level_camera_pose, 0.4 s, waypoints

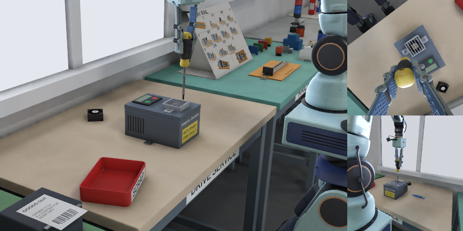R 41 313 1368, 0 100 0, -75 0 -67, 31. Base. Camera 593, 1 36 93, 100 -3 0
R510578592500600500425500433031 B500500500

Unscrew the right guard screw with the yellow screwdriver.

R511578592500600500402500518022
